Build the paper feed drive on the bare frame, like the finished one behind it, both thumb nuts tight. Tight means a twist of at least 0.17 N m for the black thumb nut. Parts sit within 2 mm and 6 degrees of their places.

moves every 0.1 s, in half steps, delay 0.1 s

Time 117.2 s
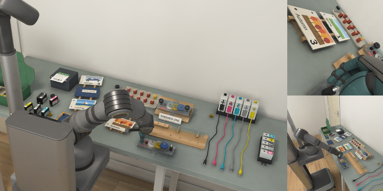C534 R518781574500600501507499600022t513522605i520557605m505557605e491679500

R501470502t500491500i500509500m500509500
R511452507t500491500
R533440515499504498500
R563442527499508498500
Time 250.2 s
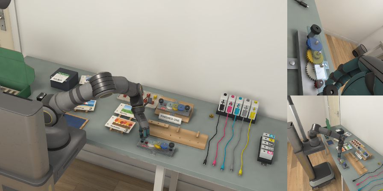C534 R519776575501600500532500405013t505525603i521548605m504553606e475688541

R497500500501524502500t515529487m500480489
hold
hold
R496498501500502500500t517529487
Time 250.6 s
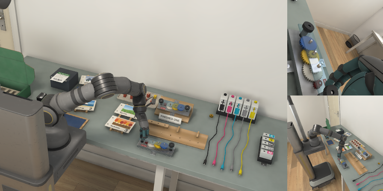C534 R519776574500600500522500403013t505525603i521548604m506553606e476689542

hold
R498500501500500500500t518530486
hold
Rt519530486
hold
R500500500500500500500t520531485m498479489
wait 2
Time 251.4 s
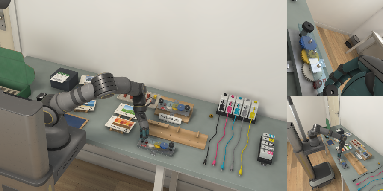C534 R519776574500600500523500403013t506525603i521548604m506553606e475689542

hold
Rt518531486i496485493m500480490
R498498501t510515496i498493497m500490496
R496498501t499500500i500501500m501500500
R496498501500500500500t499499500m501501500
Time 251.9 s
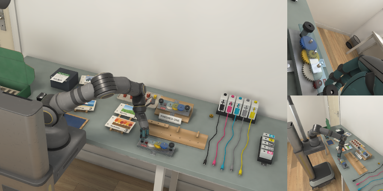C534 R519776575501600500524500403014t508524604i522548605m504553606e475689542

Rt500499500i499502500m500501500
R496500501500498500500t501498500i499502500m500501500
R496500501500496500500t501497500i499503500m500503500
R496498501t503493500i500508500m500507499
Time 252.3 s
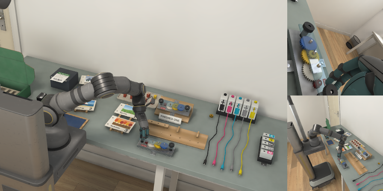C534 R519776575501600500524500403019t507522604i522552605m504556606e475688542

R497498503500490500500t504496500i499509499m501505499
R498498501500456500500t504498501i498509500
R500500500500416500500t503501501i499503500m501500500
R500498500500388500500e454452452
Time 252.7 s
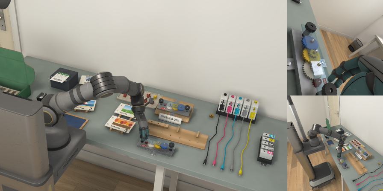C534 R518776575501600500540500408031t511517604i520562605m505561605e472685540

R500500500500378500500t502501500i500498500
R498500501500376500500
R497500503500384500500e443466446
R496498501498420501500
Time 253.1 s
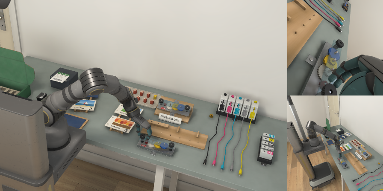C534 R519776575501600500587500451029t512519605i520560605m505561605e465678533

R498498501500460500500
hold
hold
hold
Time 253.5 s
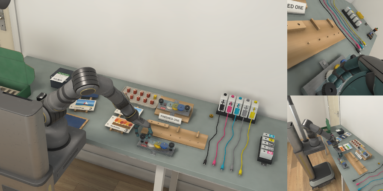C534 R518776575500600500599500485029t513519604i520560605m505561605e460676528

R501500502500502500500t500502500i500498500m500497500
Rt500504500i500496500m500495500
R503502503500504500500m500495500
R501502502500504500500t500504500i500496500m500495500
R501502502500504500500t500504500i500496500m500499500
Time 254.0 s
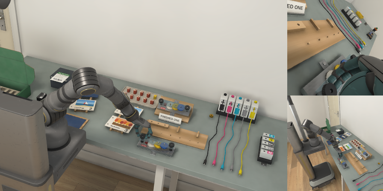C534 R518776575500600500599500484022t513522604i520557605m505557606e461676528

R500500500500504500500t500499500i500496500
R500500500500504500500i500496500
R500500500500504500500t500506499i500499500m500496499
R501500502500504500500t502518495i499493498m500490497
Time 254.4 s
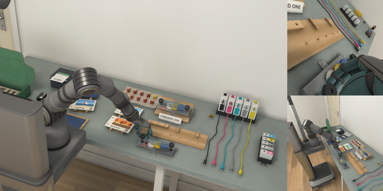C534 R518776575501600500598499481021t513521605i520554605m505556606e461676529

R501500502500504500500t502520494i498492497m500490496
R501500502500504500500t502521492i498490496m499489495
R501500502500506500500t502523492m499488495
R500500500500514500500t503523491
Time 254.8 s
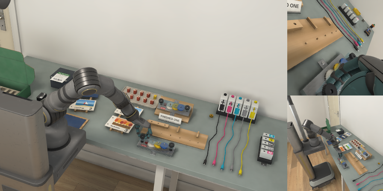C534 R518776575501600500598499479017t512524604i520552605m506555605e461676529

R500500500500524500500t503524491i498491497
R500500500498532501500i498490497m500488495
R500500500498534501500t505527489i498488496m500486494
R500500500500534500500t507530487i498487495m499485493e519514511
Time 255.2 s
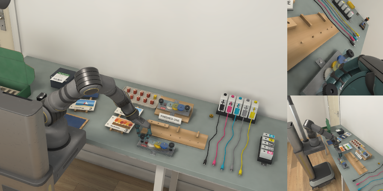C534 R518776575500600500594500465016t510525604i520552605m505555605e463677532

R500500500500534500500t508530486
R502500499500534500500m499484492
R500500497500534500500t510530486
R500500497500528500500
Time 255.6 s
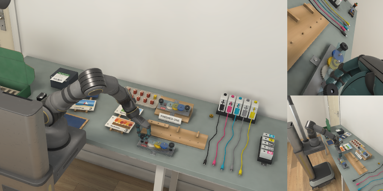C534 R518776575500600500585500447015t507526604i521551604m505555605e467680534

R500500497500520500500
R500498500500514500500t513530486i496487495
R500498500500512500500
R500500500500512500500
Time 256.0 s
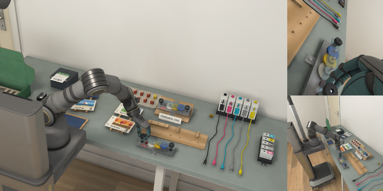C534 R518776575501600500578500437015t507526604i520552605m506554605e468680535

R500500500498512501500t515530485
R500500500498512501500
R500500500500512500500
R500500500500512500500
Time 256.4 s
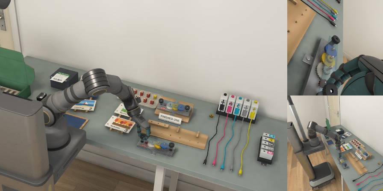C534 R518776575500600500573500432015t507526603i520552605m506554605e469681536

R500498500500512500500t516531485i498486494
R500500500500498500500
Rt517531485m498484492
hold
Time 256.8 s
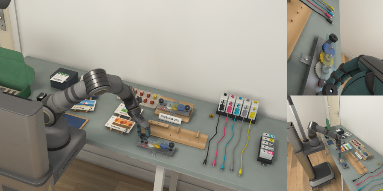C534 R518776575500600500572500430015t507526603i520552604m506554605e469681536

Rt518531484
hold
R501498502t512520493i498491497m500491496
R501496502t501503500i499498500m501499500
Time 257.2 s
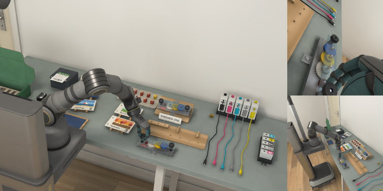C534 R518777574500600500573500432014t509526603i521553605m504553604e468681536

Rt498499500i499500500m501502501
Rt499498500i500501500m501502501
Rt500498500m500502500
Ri500502499m500503499
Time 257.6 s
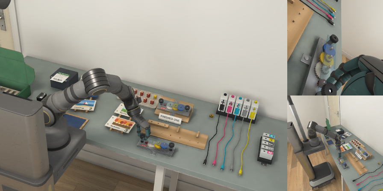C534 R518776574500600500572500431020t506523604i521554605m505556605e468681536

Rt503492500i500508500m500508499
Rt505491500i499510500m500509500
Rt505493501i499507501m501505501
hold
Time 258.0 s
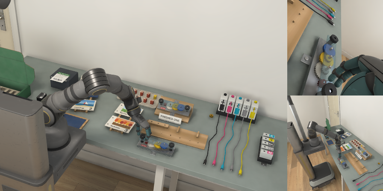C534 R518776575500600500572500431036t511515604i520563605m505564605e468681536

R500496500t502498500i500502500m501502500
R500478500t501494500i500507500m500507500
R499456498
R496428495
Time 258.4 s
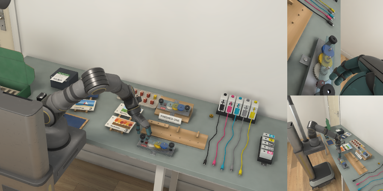C534 R518773574501600500572500431046t512511605i520568605m505569605e466679536

R495410491e443454487
R494404487e436454485
R493408482
R493422482
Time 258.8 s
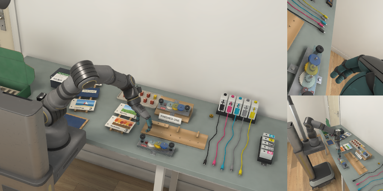C534 R517758572501600500572500431049t512509605i520570605m505571605e458672534

R496440485
R498464491
hold
R500496500
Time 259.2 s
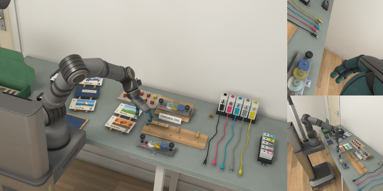C534 R516749570501600500572500431049t512509605i520570605m505571605e449667534

hold
hold
hold
hold
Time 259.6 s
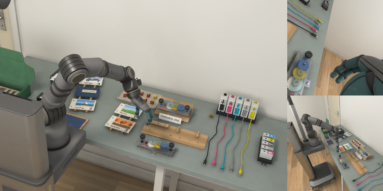C534 R516748570500600500572500431049t512509605i520570605m505571605e449667534

hold
hold
hold
hold
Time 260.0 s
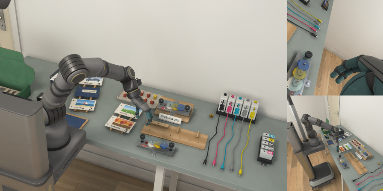C534 R516748570500600500572500431049t512509605i520570605m505571605e449667534

done
